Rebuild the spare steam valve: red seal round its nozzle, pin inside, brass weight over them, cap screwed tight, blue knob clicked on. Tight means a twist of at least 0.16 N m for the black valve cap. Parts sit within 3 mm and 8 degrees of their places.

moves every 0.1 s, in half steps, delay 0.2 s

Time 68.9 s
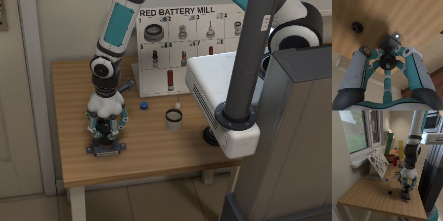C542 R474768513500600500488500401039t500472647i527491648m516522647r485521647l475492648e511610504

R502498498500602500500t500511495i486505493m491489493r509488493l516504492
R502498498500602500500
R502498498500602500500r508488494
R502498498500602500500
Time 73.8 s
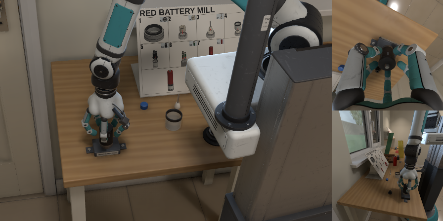C542 R474768513500600500402500522053t500466646i532490646m520528646r480528647l467490647e511610504

R502498500500396500500
R502498500500396500500
R502498500500398500500
R502498498500398500500
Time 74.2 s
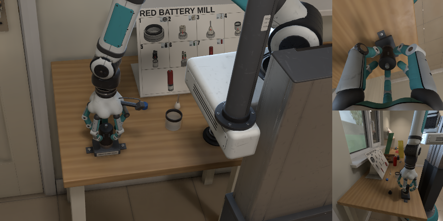C542 R474768513500600500416500446053t500466646i532490646m520528646r480528647l467490647e511610504

R502498498500396500500
R502498500500396500500
R502498500500398500500
R504498500500398500500
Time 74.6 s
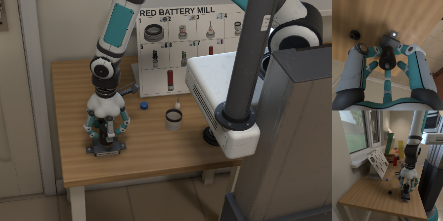C542 R474768513500600500479500402053t500466646i532490646m520528646r480528647l467490647e511610504

R504498500500396500500
R502498500500396502500
R502498500500398502500
R502498500500424500500
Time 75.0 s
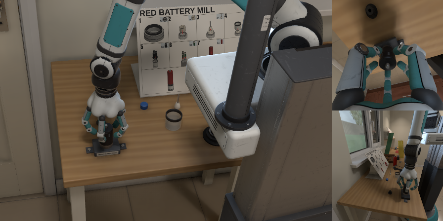C542 R475768513500600500554500416053t500466646i532490646m520528646r480528647l467490647e511610504

R502498498500466500500
hold
hold
R502498500l501500500
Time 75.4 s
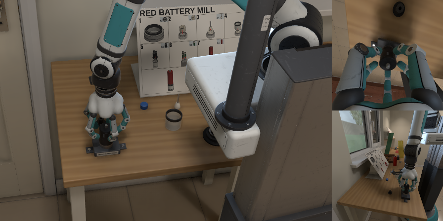C542 R474768513500600500590500456053t500466646i532490646m520528646r480528647l467490647e511610504

R502498500500502500500t500504500i497501500m498497500r502497500l504501500
R502498500500504500500t500505500i496501500r503496500l505501500
R502498500500506500500m497496500l505502500
R502498500500506500500t500505500i496501500m497496500r503496500l505502500
R502500500500506500500t500505500i496501500r503496500l505502500
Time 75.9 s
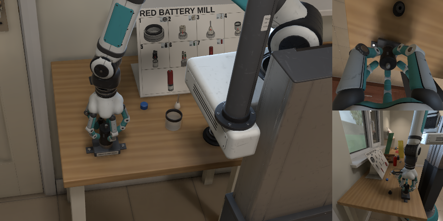C542 R474768513500600500589500454047t500469646i530491646m519526646r481526647l470490647e511610504

R502500500500512500500i496501500m497496500r503496500l505502500
R504498500500546500500t500499500i496501500m500501500r503496500l505502500
R504498498500584500500t500501499i499500499m499499499r501498499l502500499
R504500498500602500500t500506498i494502497m496495497r504495497l507502496
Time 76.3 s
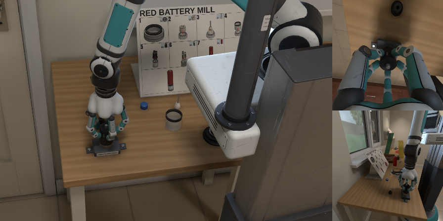C542 R474768513500600500586500449039t500473647i527491646m517523647r484523647l475492647e511610504

R502500500500604500500t500510496i490505495m492490495r506491495l512503494
R502498500500604500500t500512495i487506494m491488494r507489494l514504493
R504498498500604500500
R504498498500604500500
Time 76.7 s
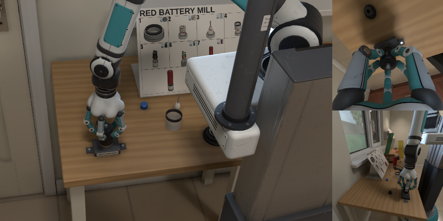C542 R474768513500600500532500405037t500473647i526491646m516522646r485521646l476493646e511610504

R502498498500604500500t500510496
R502498498500604500500m493490495
R502496498500606500500
R502498498500606500500
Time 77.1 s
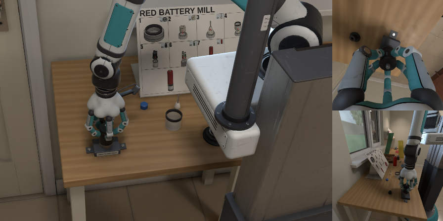C542 R474768513500600500447500415036t500474646i525492646m516522646r485521646l476492646e511610504

R502498498500604500500
R502496498500604500500
R502498498500604500500
R502498496500604500500
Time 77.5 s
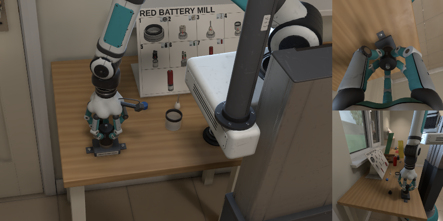C542 R475768513500600500405500470036t500474646i525492646m516522646r485521646l476493646e511610504

R502496496500604500500
R500498498500604500500
R500498498500604502500i489504495m494489495l514502494
R500496498500606502500
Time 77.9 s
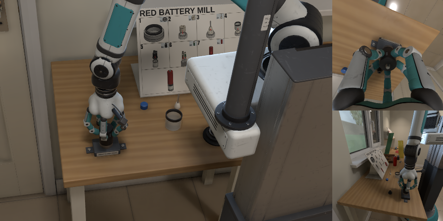C542 R475768513501600500416501555036t500474646i525492646m516522646r484521646l476493646e511611504

R500498498500602500500
R500498498500582500500
R500496498500562500500i490507495m490491495l515499494
R500496498500554502500i490509495r503487495l516497494
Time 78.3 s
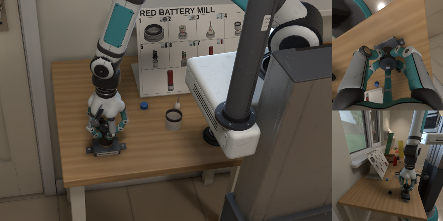C542 R475768513501600500470500595036t500474646i524490646m518521646r486522646l476494646e511611504

R500498498500550502500
R500498498500532500500i492513494m487493494r500485494l517493493
Ri493515495m485495495r498484495l517490494
hold
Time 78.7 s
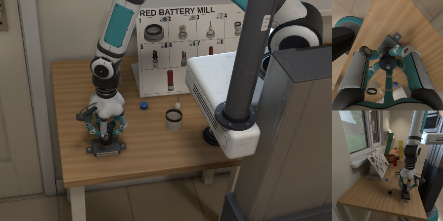C542 R475769513500600500514500599036t500475646i523486646m520518646r490524646l475499646e511611504

Ri493517494m483496494r496483494l517489493
Rt500507497i493509496m491494496r501489496l513496495
R500496500t500502499i498504499m496498499r499495499l503503498
R500496500500506502500t500499500i500498500m501499500r501499500l499506500
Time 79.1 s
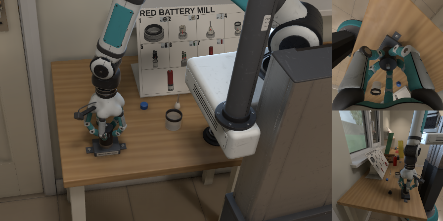C542 R475769512501600500515500599036t500475646i523487645m519519646r490524646l476493647e511611504

Rt500499500i501499500m501500500r500499500l498506500
R502498500500502500500t500499500r500499499l499503499
R502498500t500499500i502499500m501501499r499499499l499503499
R502496500t500497500i503499500m502502499r498501499l498502499
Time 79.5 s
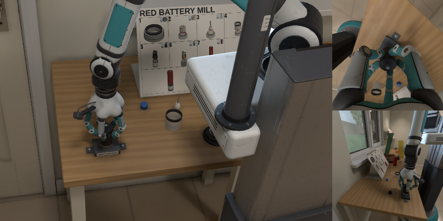C542 R474768512500600500517500598039t500473646i523486645m520520647r489526647l473495647e511610504

R502490500t500494500i506500501m502505500r495502500l494499500
R504484500t500495500i505502501m500505501r493502500l495496500
R504474500i504503501m498504501r494500501l497494500
R504462502500500502500i502503501l500495500
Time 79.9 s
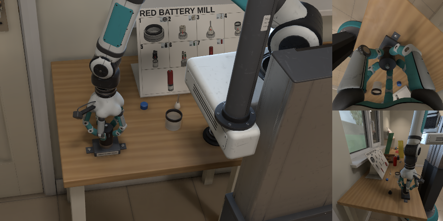C542 R474768513500600500517500598044t500470647i526485646m522522646r487527646l471497647e511610504

R509448507503498508500i502502500m498501500
R518440518506498518500r499499500l501499500
R536458543508498523500i501501500
R553486567510496525500
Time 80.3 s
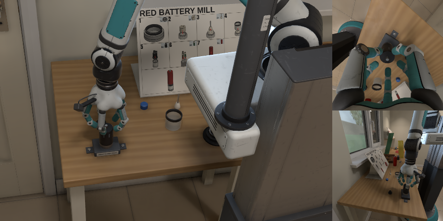C542 R475760513498600500517500599049t500467647i530489647m520526647r481527647l468490647e516603504

R558512581514494523500
R556528583516492519500
R552542581517486512500
R548548580517484504500
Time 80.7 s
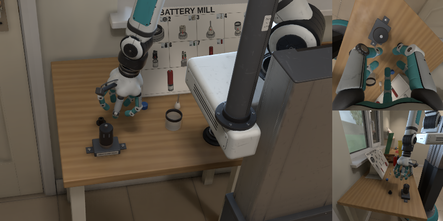C542 R484756527480598508515495599049t500467647i531490647m519526647r481527647l469490647e523597511

R544544582509488493500
R542540584503492486500
R542538580498492482500
R539540575494494480500
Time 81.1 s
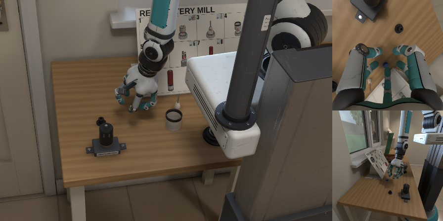C542 R494765545475596515505486599049t500467647i531490647m519526647r481527647l469490647e524605526

R529540553492496483500
R517536532493498487500
R508520515495498492500
hold
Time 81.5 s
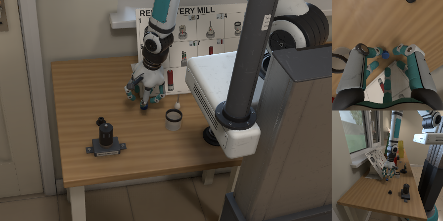C542 R502775560488599510498489599049t500467647i531490647m519526647r481527647l469490647e527614538

hold
hold
hold
hold
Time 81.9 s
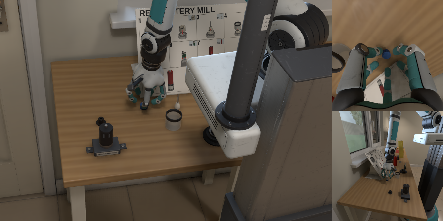C542 R502778562492599508497491600049t500467647i531490647m519526647r481527647l469490647e526616540

R502512500
R502526500
R504530498
R502526498
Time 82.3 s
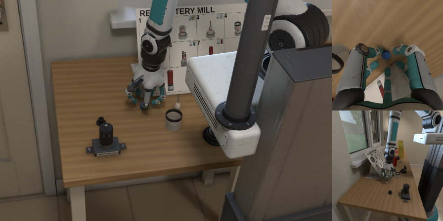C542 R502780562491599508497491600049t500467647i531490647m519526647r481527647l469490647e526617541

R502514500
hold
hold
hold
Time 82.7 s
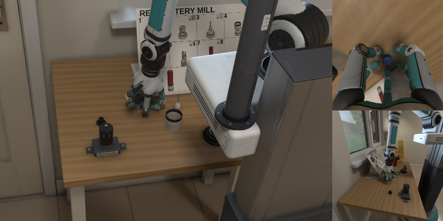C542 R502784562491599508497492600049t500467647i531490647m519526647r481527647l469490647e524623542

hold
Rt500502500i498501500m499499500r501499500l502500500
Rt500505500i495502500m497496500r503496500l505501500
hold
Rt500505500i495502500m497496500r503496500l505501500
Rt500505500i495502500m497496500r503496500l505502500
Rt500505500i495501500m497496500r503496500l505502500
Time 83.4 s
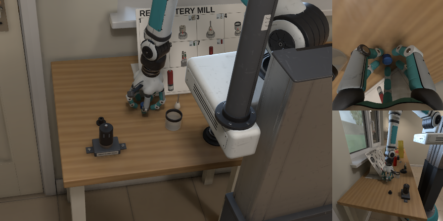C542 R502784562491599508497492600041t500472647i527491647m517523647r483523647l473491647e524623542

Rt500505500i495501500m497496500r503496500l505502500
Rt500505500i495502500m497496500r503496500l505502500
Rt500505500i495502500m497496500r503496500l505502500
Rt500505500i494502500m497496500r503496500l505502500
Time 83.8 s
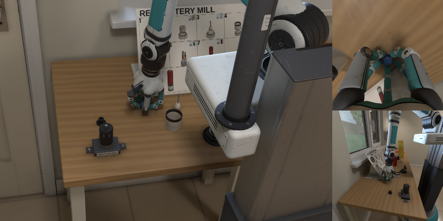C542 R502784562491599508497492600031t500477647i522493647m514519647r486520647l477493647e524623542

Rt500505500i494502500m496496500r503495500l506501500
Rt500501499i498500499m498498499r501498499l502500499
Rt500505497i492503495m494493495r505493495l509503495
Rt500510494i485505491m491487491r510487491l515505491
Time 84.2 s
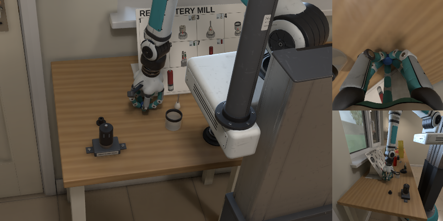C542 R502784562491599508497492600023t500482647i518494648m512516648r488517648l481494648e525622542

Rt500513492i481506488m489484488r512484488l519506488
R502492498t500513493i482506489m489485490r511485490
R502482498m489486490l518506489
R502472496504496504500r511486490
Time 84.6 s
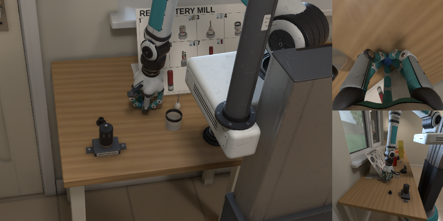C542 R502784562491599508497492600020t500482646i517494647m511515646r489515646l483494647e524623542

R499462490509494509500
R490446475511490513500
R480432458514486517500
R472428440514484517500
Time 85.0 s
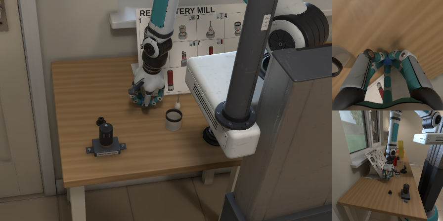C542 R502779561488599511495488599020t500483646i517494646m511514646r489515646l483494646e526617540

R465432429512482517500
R460440423507480513500
R458448420505480510500
R454458416500478504500
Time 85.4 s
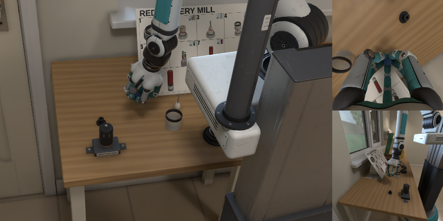C542 R495764550474595518485477596020t500483646i517494646m511514646r489515646l483494646e526604528

R452466414496476498500
R451472412493478489500
R452478414490478481500
R457490426490480477500
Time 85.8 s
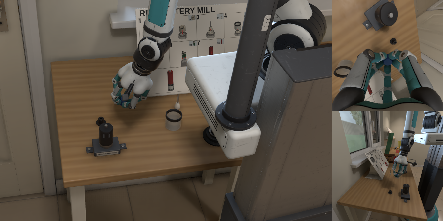C542 R485755531469594514470476592020t500483646i517494646m511514646r489515646l483494646e525596513

R466502443492482475500
R478514462494486476500
R490520481494490482500
R499514494
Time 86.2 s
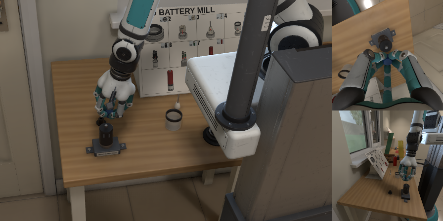C542 R476753515483598505454488588020t500483646i517494646m511514646r489515646l483494646e522596503

R502504500
hold
R502498500500500500500
hold
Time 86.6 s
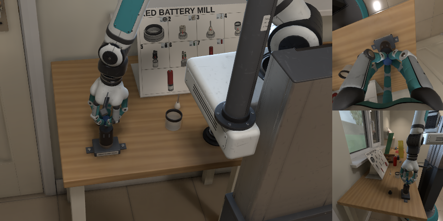C542 R475756513491600502449494586020t500483646i517494646m511514646r489515646l483494646e519599502

hold
hold
R504502500
R504504498
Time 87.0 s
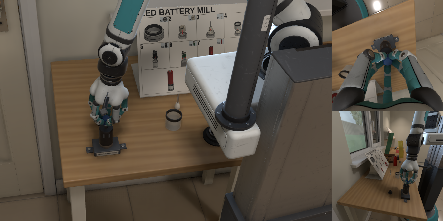C542 R474756513491600502449494586020t500483646i517494646m511514646r489515646l483494646e518599502

R502506498
R502506498
R502506498
R502506500
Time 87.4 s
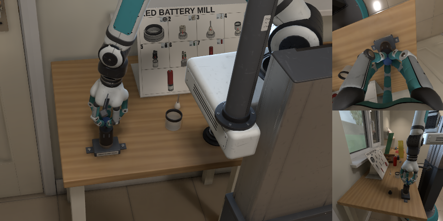C542 R475757512491600502449494586020t500483646i517494646m511514646r489515646l483494646e518600502

R502506500m488487490
R502506500
R504508500
R504508500
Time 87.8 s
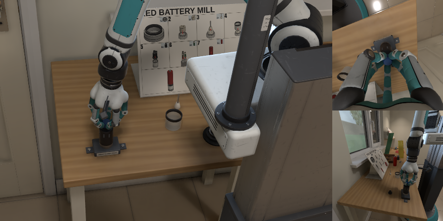C542 R475759512491600502449494586020t500483646i517495646m511515646r489515646l483494646e517601503

R502508500
R502508498
R502508498
R502508498
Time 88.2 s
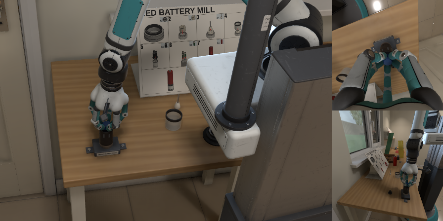C542 R475761512491600502449494586020t500483646i516495646m511515646r488515646l483495646e515603503

R502498500
hold
hold
hold
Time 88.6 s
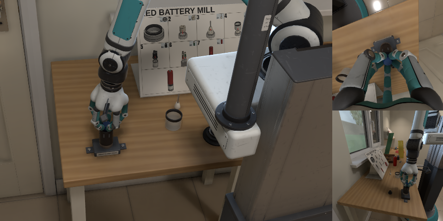C542 R475761512491600502449494586020t500483646i516495646m511515646r488515646l483495646e515603503

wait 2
Rt500511494i484505490m489486490r512486490l516507490
Rt500505498i492502496m495493496r506493496l508503496
Rt500499500i499500500m499500500r500499500l501500500
Ri501500500m500501500r499500500l500499500
Rm500501500r500501500l499500500
R502500498t500500499i501500499m500501499r500501499
Rt500499499i501500499m501501499r499501499l499500499
Rt500494500i506498500m503504500r497504500l495498500
R502496500t500490501i509497501m506508500r495508500l490496500
R502492500t500488501i511496500m507509500r493510500l488496500
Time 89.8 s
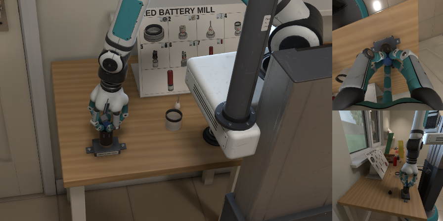C542 R475761512491600502449494586025t500481646i519494646m512517646r487517646l481494647e515603503

R502486500t500488500i511496500m507509500r493510500l488496500
R502478500t500488500i512496500m507509500r493509500l489496500
R502468500500500502500t500489500i512496500m507509500r494509500l489496500
R504452500503500506500t500489500i512496500m507510500r493509500l489496500
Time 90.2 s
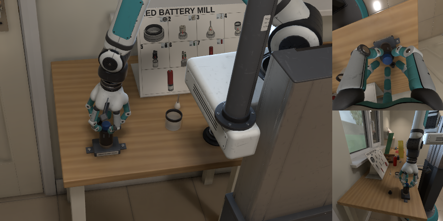C542 R475760512491600502449494586048t500469646i529491646m519526646r481526646l470490646e516602503

R504436498503500512500t500489500i512496500m507510500r493510500l489497500
R504420498504500518500t500489500i511496500m507510500r493509500l489497500
R504410500506500522500m505506500r496506500
R506408499506500522500
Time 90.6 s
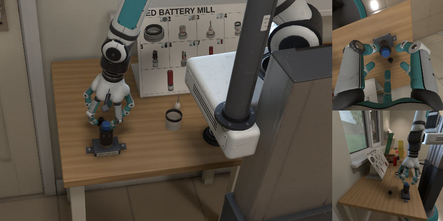C542 R475750512486599503449490586074t500455646i543486646m527536646r473537646l457486647e523594501

R506416497504500520500l498499500
R504432500504500516500
R502450500503500512500
R502472500
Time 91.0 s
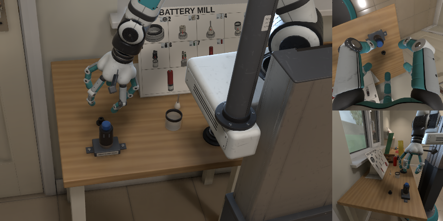C542 R475731512471595507452479585089t500448646i550484646m531542646r469542646l450484646e539580497

R502490502500500502500
hold
hold
hold
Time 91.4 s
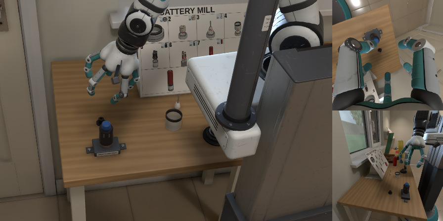C542 R475724512466593508453475585089t500447646i550484646m531542646r469542646l450484646e546577495

hold
hold
hold
hold
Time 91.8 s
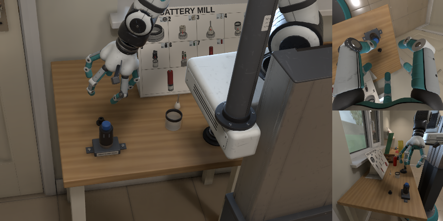C542 R475724512466593508453475585089t500447646i550484646m531542646r469542646l450484646e546577495

hold
hold
hold
hold
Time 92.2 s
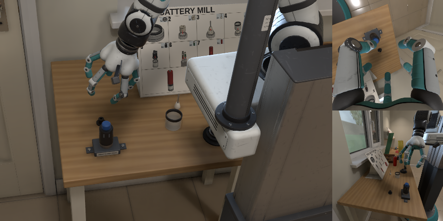C542 R475724512466594508453475585089t500447646i550484646m531542646r469542646l450484646e546577495

done
